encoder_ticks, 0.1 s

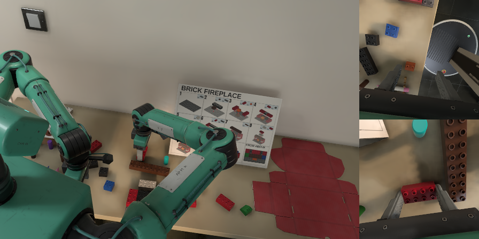R joints 93 20 -113 88 -86 68 -34, 613 -57 18, 0 1 -100, -98 -19 0, 62. L joints 95 16 -95 135 90 -85 45, 306 10 129, 1 1 -100, -96 -28 -1, 70. Torso joints 567. Base. Camera -157 -418 1012, 70 20 -68, 37 -92 11
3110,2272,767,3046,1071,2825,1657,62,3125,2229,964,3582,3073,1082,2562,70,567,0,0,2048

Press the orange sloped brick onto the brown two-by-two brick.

3110,2271,767,3045,1071,2825,1657,53,3125,2229,963,3582,3073,1082,2562,70,567,0,0,2048
